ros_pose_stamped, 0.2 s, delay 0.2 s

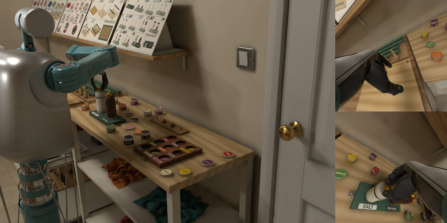R 483 68 159, 0 -1 -100, 78 -62 1, 19, tips 15 26 124, 25 58 126, 7 62 127. L 428 400 174, 1 -10 -100, -99 -10 0, 43, tips 15 -7 125, 15 -86 125, 6 -44 74. Base. Camera -679 -1354 656, 73 60 -34, 63 -78 -4
right_pose: {position: {x: 0.4830, y: 0.0684, z: 0.1585}, orientation: {x: 0.900, y: 0.435, z: -0.001, w: 0.005}}
right_gripper: {position: 0.0189}
right_thumb: {thumb_x: 0.0147, thumb_y: 0.0259, thumb_z: 0.1242}
right_index: {index_x: 0.0252, index_y: 0.0575, index_z: 0.1255}
right_middle: {middle_x: 0.0065, middle_y: 0.0621, middle_z: 0.1270}
left_pose: {position: {x: 0.4280, y: 0.3998, z: 0.1739}, orientation: {x: 0.741, y: -0.670, z: 0.037, w: 0.032}}
left_gripper: {position: 0.0431}
left_thumb: {thumb_x: 0.0149, thumb_y: -0.0067, thumb_z: 0.1246}
left_index: {index_x: 0.0148, index_y: -0.0860, index_z: 0.1252}
left_middle: {middle_x: 0.0065, middle_y: -0.0436, middle_z: 0.0744}
base: {forward: 0.0000, left: 0.0000, turn_left: 0.000}

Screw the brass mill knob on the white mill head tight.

right_pose: {position: {x: 0.4809, y: 0.0717, z: 0.1590}, orientation: {x: 0.899, y: 0.439, z: -0.003, w: 0.000}}
right_gripper: {position: 0.0328}
right_thumb: {thumb_x: 0.0142, thumb_y: 0.0187, thumb_z: 0.1239}
right_index: {index_x: 0.0258, index_y: 0.0687, index_z: 0.1253}
right_middle: {middle_x: 0.0077, middle_y: 0.0709, middle_z: 0.1256}
left_pose: {position: {x: 0.4277, y: 0.4002, z: 0.1741}, orientation: {x: 0.741, y: -0.670, z: 0.037, w: 0.032}}
left_gripper: {position: 0.0433}
left_thumb: {thumb_x: 0.0149, thumb_y: -0.0068, thumb_z: 0.1247}
left_index: {index_x: 0.0148, index_y: -0.0862, index_z: 0.1252}
left_middle: {middle_x: 0.0065, middle_y: -0.0436, middle_z: 0.0745}
base: {forward: 0.0001, left: -0.0001, turn_left: 0.000}
